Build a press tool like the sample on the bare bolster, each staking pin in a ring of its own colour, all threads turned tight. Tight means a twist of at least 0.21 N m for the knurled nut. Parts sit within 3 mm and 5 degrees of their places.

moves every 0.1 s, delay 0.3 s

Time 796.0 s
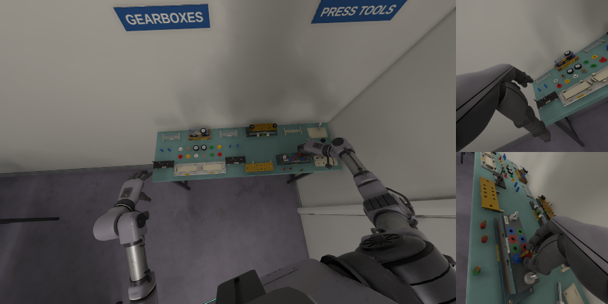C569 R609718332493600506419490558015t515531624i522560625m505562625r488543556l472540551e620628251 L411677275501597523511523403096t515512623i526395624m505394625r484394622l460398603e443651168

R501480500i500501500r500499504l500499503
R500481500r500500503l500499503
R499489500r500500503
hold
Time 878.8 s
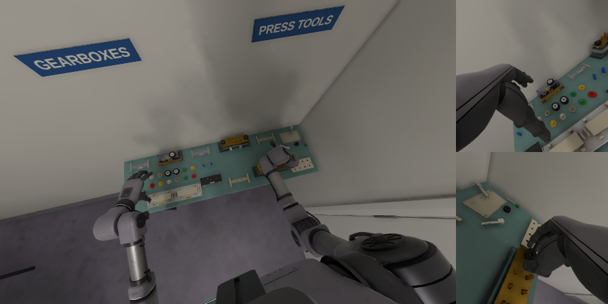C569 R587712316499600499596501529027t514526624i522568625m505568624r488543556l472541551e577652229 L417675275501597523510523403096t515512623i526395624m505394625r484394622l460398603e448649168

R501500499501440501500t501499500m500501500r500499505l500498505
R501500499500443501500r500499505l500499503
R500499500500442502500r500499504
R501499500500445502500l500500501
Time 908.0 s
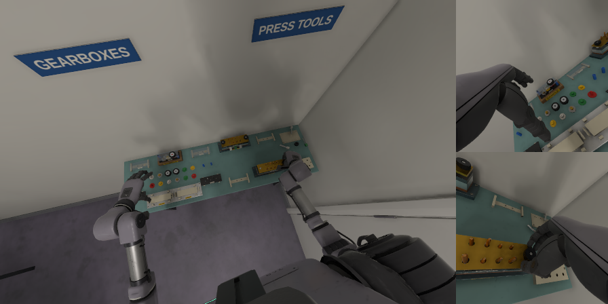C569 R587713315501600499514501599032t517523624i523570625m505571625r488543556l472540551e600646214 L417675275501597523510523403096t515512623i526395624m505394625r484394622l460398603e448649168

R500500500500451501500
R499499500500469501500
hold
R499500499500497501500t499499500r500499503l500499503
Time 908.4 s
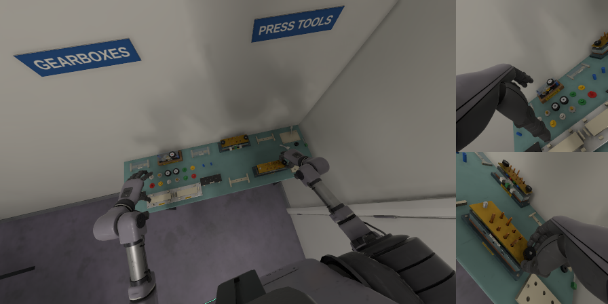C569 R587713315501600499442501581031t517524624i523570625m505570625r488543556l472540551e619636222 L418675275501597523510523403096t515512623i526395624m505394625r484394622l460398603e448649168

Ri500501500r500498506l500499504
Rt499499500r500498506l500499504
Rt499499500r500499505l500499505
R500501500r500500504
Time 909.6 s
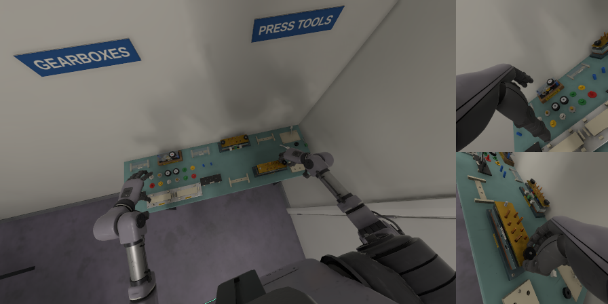C569 R587713315500600500422500562025t514526625i522566626m505565625r489540566l473538560e623633229 L417675275501597523510523403096t515512623i526395624m505394625r484394622l460398603e448649168

R500500500500504500500t506533486i499482494m500484492r500500497l500500497
R499501500500521500500t506534485i498481493m500483492r500500497l500500498
R499501500500539500500t507535484m500482492l500500498
R499501500500550500500r500500497l500500498
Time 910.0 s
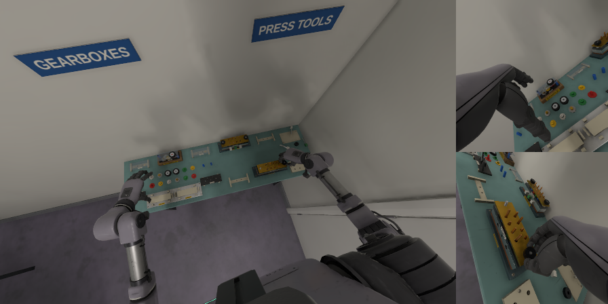C569 R587713315500600500422500562019t513530623i522565625m505563624r489540563l473538557e623633229 L417675275501597523510523403096t515512623i526395624m505394625r484394622l460398603e448649168

R498501500500551500500t510535484i498481493l500501498
R498500500500553499500t512535484r500501497l500501498
R498500500500553499500
R498500500501539499500t515535483r500501498l500501498
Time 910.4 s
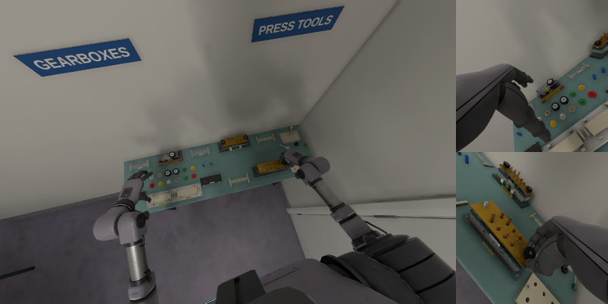C569 R587713315499600499456501590017t509531623i522564624m505562624r489540560l473538554e616638220 L417675275501597523510523403096t515512623i526395624m505394625r484394622l460398603e448649168

hold
Rt517533484i498481492m500489494r500501499l500501499
R496500501500501500500
R495500501t516528488i499483494m500490495
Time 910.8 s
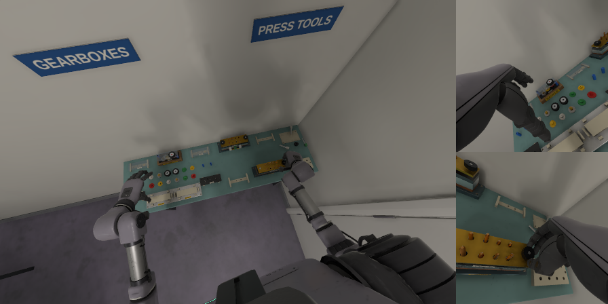C569 R588713315499600499521501598013t507533622i522564624m505558623r488541557l473539552e600646214 L418675275501597523510523403096t515512623i526395624m505394625r484394622l460398603e448649168

Rt507512496i499493498m500496498
R494500500500499501500t500500499i500500501m500500501r500499500
R494500500500483501500t500500499i500501500m500501500
R496500499499463501500t501500500i500501500
R497501499499451501500m500500499
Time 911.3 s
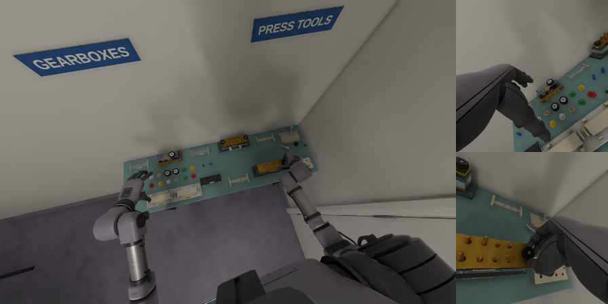C569 R580715315500600500523500597014t506533622i522564624m505559623r488542556l472540551e591648214 L410677274501597523511523403096t515512623i526395624m505394625r484394622l460398603e441651167

R497501499500447501500t501499500i500502500m500501499
R496501498500447501500t503493501i501506500m500506500r500500502l500499502
R499501498500447501500t507492502i501509501m500508501r500499505l500499504
R499500499500460501500t509493502i501510501m500508501r500499507l501498505
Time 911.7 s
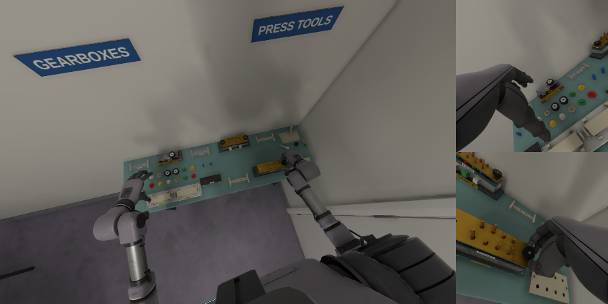C569 R588713315500600499483501598019t506531622i522567625m505562624r488541556l472540551e609642216 L418675275502597523510523403096t515512623i526395624m505394625r484394622l460398603e448649167

R499500500500481501500t505498501i501509501m500504501r500499506l500499505
Ri501507500r500500504l500499504
Rt501502500m500501500r500500503l500500503
R501500500t501501500i500496500m500497500
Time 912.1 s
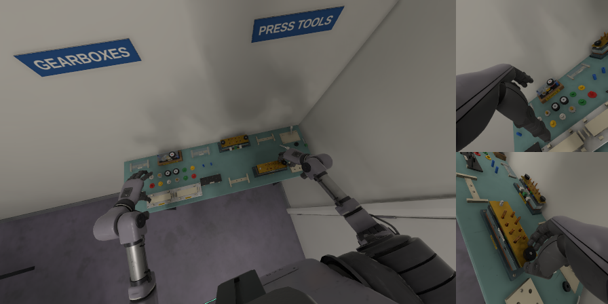C569 R587713315500600500424500566035t512522624i523573625m505570624r489540561l473538555e622634227 L418675276501597523510523403096t515512623i526395624m505394625r484394622l460398603e448649167

Ri499491500m500494500
Ri499489500m500490500
Ri499489500m500496500
Ri499489500m500496500
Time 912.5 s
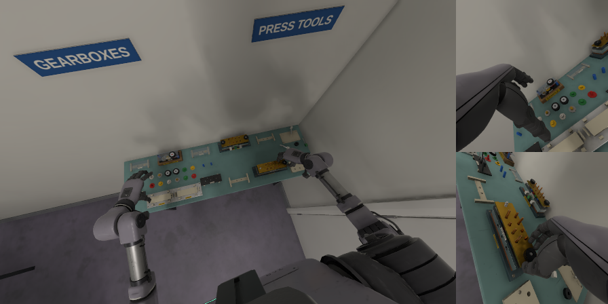C569 R587713315500600500422500562038t514522624i523579625m505571625r489540566l473538559e622634228 L417675275501597523510523403096t515512623i526395624m505394625r484394622l460398603e448649168

Rt501509498i500499499m500496498l500500499
Rt502524493i500495497m500489495r500500497l500500498
Rt504535486i499488495m500484492l500500497
Rt502525491i499490497m500487494r500500497
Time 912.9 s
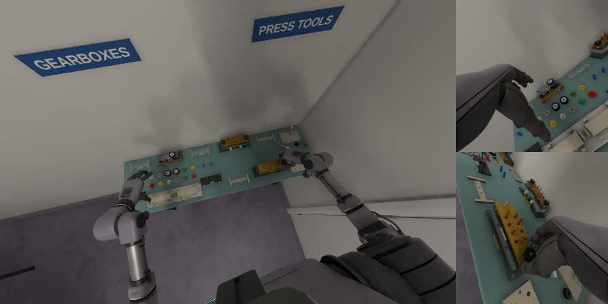C569 R587713315500600500422500562028t515522624i522565625m505565625r489540566l473538560e622634228 L417675275501597523510523403096t515512623i526395624m505394625r484394622l460398603e449649168

Rt502523492i499489497m500485494r500500497l500500498
R500500500500512500500l500500498
R500501500499532500500i499490497r500500497l500500498
R499501500500547500500r500501497l500500498
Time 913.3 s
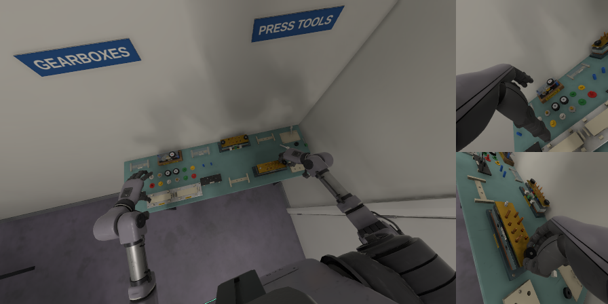C569 R587713315500600500422500562020t516529623i522564624m505564625r489540563l473538557e622634228 L417675275501597523510523403096t515512623i526395624m505394625r484394622l460398603e448649168

R499501500500551499500t505527490i499489496m500484493l500501498
R500501500500553499500t508533486i499486495m500481491r500501497l500501498
R500501500500554499500t512534485i499485495m500479490r500501498l500501498
R498500500501547499500m500482491
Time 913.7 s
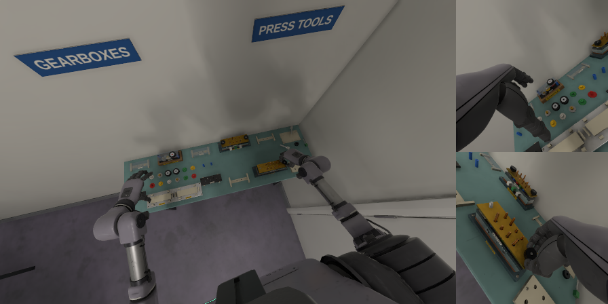C569 R587713315499600499449501586019t511529623i522563624m505563625r489541559l473538554e617637221 L417675275501597523510523403096t515512623i526395624m505394625r484394622l460398603e449649168

R497500499501526499500t514533486i499483494r500501499l500501499
Rt511531486i499484494m500487493l500501499
hold
R494500501499501501500
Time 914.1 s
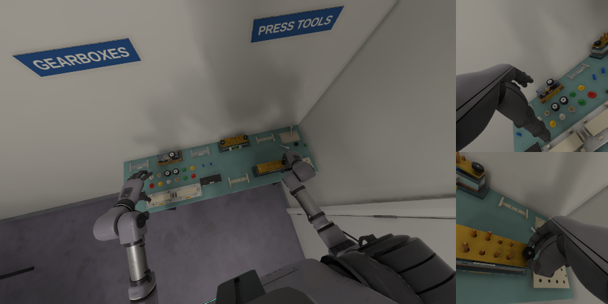C569 R588713315500600499518501598014t508532622i522564624m505558623r488542556l473539552e600646214 L418675275501597523510523403096t515512623i526395624m505394625r484394622l460398603e448649168

hold
hold
R494500500500500501500t507518494i499491497m500493496
R493500500500496501500t501502500i500499500m500499500
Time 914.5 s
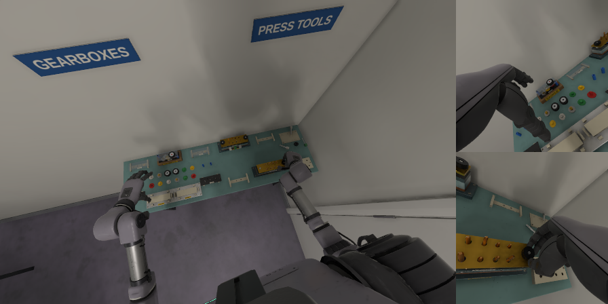C569 R588713315500600500525500597013t506533622i522564624m505558623r488543556l472540551e598646213 L418675275502597523510523403096t515512623i526395624m505394625r484394622l460398603e448649168

R494500499500478501500t500499500i500501500m500500499
R495501499499459501500m500499500
R496501499500449501500t501500499i500500499m500499499
R495501499500447501500t501499500i500500499
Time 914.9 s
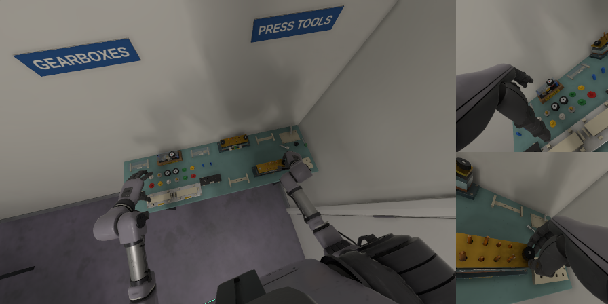C569 R587713315500600500520500598016t505532622i522565625m505560624r488543556l472540551e598646213 L418675275502597523510523403096t515512623i526395624m505394625r484394622l460398603e448649168

R496501498500449501500t501497500i500504500m500502499
R498500498499450501500t505493501i501508501m500507500r500498504l500499504
R499499499500463501500t508493502i501508502m500508501r500497506
R499499500500484502500t508496502i501508502m500507501r500498508l500499505
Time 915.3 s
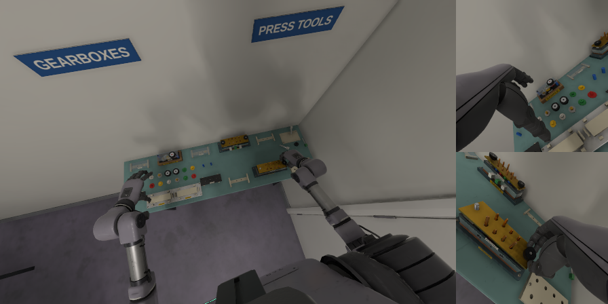C569 R587713315501600500454500589022t506529622i522567624m505563624r488543556l472540551e614639218 L418675275501597523510523403096t515512623i526395624m505394625r484394622l460398603e448649167

R499500499t504499501i500503501m500502501l500499504
R501501500499500500500t502502500i500499500r500500504l500499504
R501501500t501505500i499494499m500495500
Rt500508500i499490499m500492500
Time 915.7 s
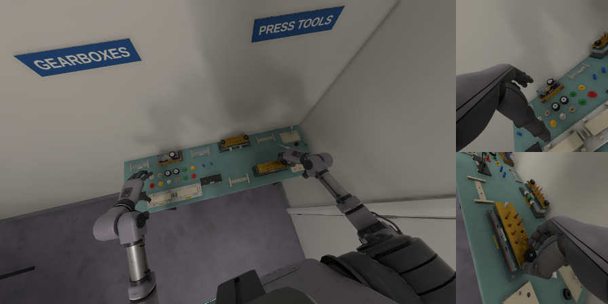C569 R586713315499600500422499562037t514522624i523576626m505572625r489540563l473539556e622634228 L417675275501597523510523403096t515512623i526395624m505394625r484394622l460398603e448649168

Rt500510500i499489500m500490500
Rt500504500i499490500m500495500
Rt501503499i500501500m500498499
Rt502520493i500496497m500491495r500501498l500500499
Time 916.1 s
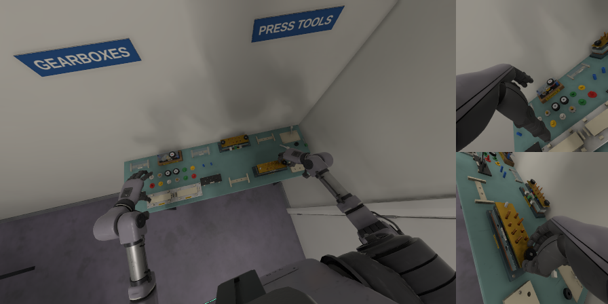C569 R587713315500600499422500562026t515526624i522568625m505566625r489540566l473538559e622634228 L418675275501597523510523403096t515512623i526395624m505394625r484394622l460398603e448649168

Rt504534486i499488495m500485492r500500497l500500497
R499500500500501500500t504537483i499484494m500482491r500500497
R499500501500516500500t504537483i499484494m500480491r500500497l500500498
R499501501500536500500r500500497l500500498
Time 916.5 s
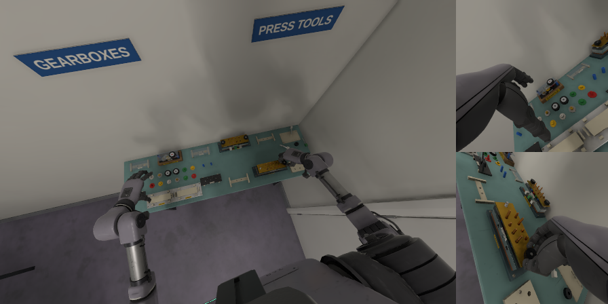C569 R587713315500600499422500562021t515529624i522564624m505564625r489540565l473538559e622634228 L418675275501597523510523403096t515512623i526395624m505394625r484394622l460398603e448649168

R499501501500548500500r500500497l500500498
R500501501500552499500t508537482i499486495r500501497l500500498
R500501501500554499500
R500501501500555499500t514537483m500479490r500501498l500501498
